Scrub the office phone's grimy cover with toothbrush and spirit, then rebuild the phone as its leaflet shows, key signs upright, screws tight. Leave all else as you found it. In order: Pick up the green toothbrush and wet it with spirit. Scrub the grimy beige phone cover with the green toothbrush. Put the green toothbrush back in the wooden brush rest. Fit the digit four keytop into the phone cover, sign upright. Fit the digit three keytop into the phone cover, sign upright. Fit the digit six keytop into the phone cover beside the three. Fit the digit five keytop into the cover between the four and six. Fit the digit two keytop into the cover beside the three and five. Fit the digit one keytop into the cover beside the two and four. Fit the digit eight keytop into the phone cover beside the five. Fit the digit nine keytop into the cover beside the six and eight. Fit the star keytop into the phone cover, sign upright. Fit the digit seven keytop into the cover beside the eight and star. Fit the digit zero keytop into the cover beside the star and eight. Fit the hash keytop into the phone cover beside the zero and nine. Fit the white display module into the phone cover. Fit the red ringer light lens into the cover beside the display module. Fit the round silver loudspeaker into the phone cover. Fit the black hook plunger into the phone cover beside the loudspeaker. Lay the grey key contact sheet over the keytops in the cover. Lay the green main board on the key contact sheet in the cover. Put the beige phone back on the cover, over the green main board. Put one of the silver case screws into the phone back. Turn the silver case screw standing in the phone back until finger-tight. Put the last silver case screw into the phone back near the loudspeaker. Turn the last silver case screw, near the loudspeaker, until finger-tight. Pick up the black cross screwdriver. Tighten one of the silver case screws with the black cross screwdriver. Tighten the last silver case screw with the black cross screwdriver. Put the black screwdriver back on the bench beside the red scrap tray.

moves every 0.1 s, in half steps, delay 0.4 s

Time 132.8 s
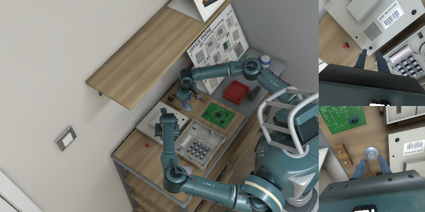C555 R503895525501600500440501420038e577828520 L473893471490598515599510504030e487827390

L457512499513472499500
L482514500506488499500
hold
L498500500502498500500
hold
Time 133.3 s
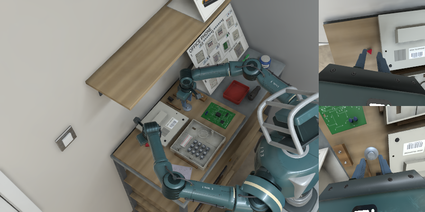C555 R503895525501600500440501420038e577829520 L451894470481594528584500555030e485830385

hold
L502516500498502502500
L504530499
L502532498
L500526500
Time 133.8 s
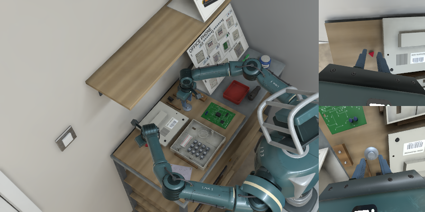C555 R503895525501600500440501420038e577829520 L449895470480594529581499558030e485831385

L500516500
L500510500
hold
L500502500500500500483
hold
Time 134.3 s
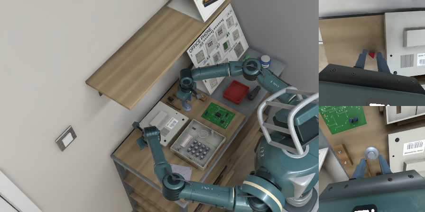C555 R503895525501600500440501420038e577829520 L450902470480594529582500557030e485834385

hold
hold
L500496500
L502478500500500500494
L506456499498504500500
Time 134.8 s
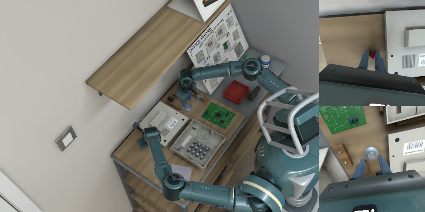C555 R503895525501600500440501420038e577829520 L450903470480594529582500557016e485834386

L524434495496520499500
L542426493494540499500
L562448488492556498500
L575478485493566496500
L579494484495570497500
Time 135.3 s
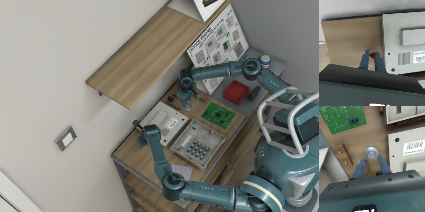C555 R503895525501600500440501420038e577829520 L450898470480594528583500556016e485832385

L581500486496572497500e498502479
L581504486501572496500e498506481
L579510486505570497500e497512483
L573530485507566497500
L562548488507556495500
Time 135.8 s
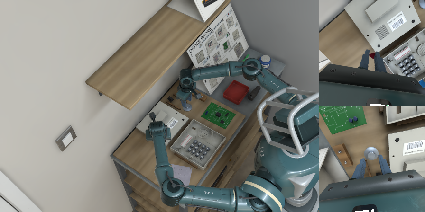C555 R503895525501600500440501420038e577829520 L469887466499596529600501500016e485828378

L540550492505536497500
L519538496504516499500
L506520499502506500500
hold
hold
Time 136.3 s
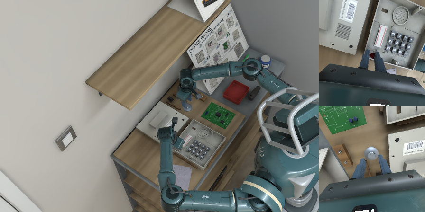C555 R503895525501600500440501420038e577829520 L489894463518594528583500444016e484833373

hold
L498504500
L498508500500498500500
L500510500
L500508500
L500506500
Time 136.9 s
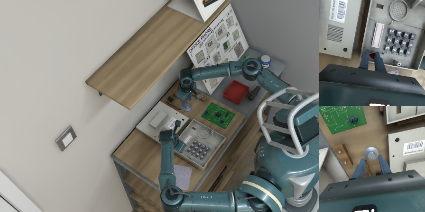C555 R503895525501600500440501420038e577829520 L490898463519594528580501440016e484835373

L500504500
L498502500
L498502498
L500502500
R500502500
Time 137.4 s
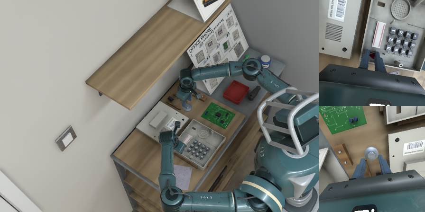C555 R503895525501600500440501420038e577829520 L490900463519594528581501441016e484836373

R502516500 L504502503
R504532503500502500500 L503502505
R504534503 L502502502
R502526500 L498500500
R500516500 L498502498
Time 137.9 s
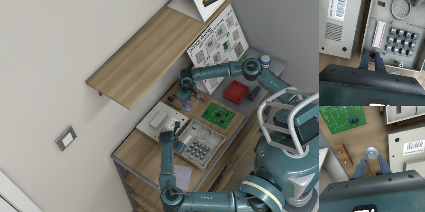C555 R503895525501600500440501420038e577829520 L489900462519594528581501441016e484836373

R498510500 L498504498
L500504500
hold
hold
hold
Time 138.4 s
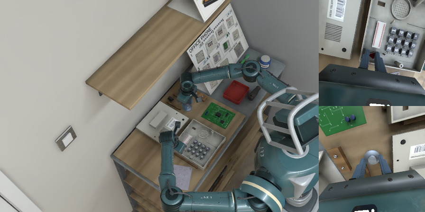C555 R504902525501600500439501421038e577833520 L490901463519594528581501441016e484837373

R500500500500500500480 L500500500500500500510
L500500500500500500507
hold
hold
hold
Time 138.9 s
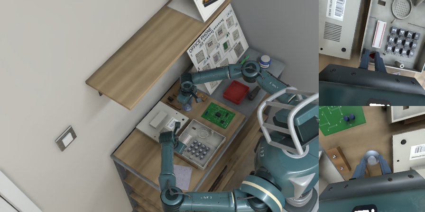C555 R504903525501600500439501421038e577833520 L490901463519594528581501441016e484837373

hold
R502488500500500500494 L500490498
R502468498 L499474496500502500500
R507444485e509464506 L498464481499512504500
R516426461e517446508 L496462458498528512500
R528432432e526446512 L493470435496542520500
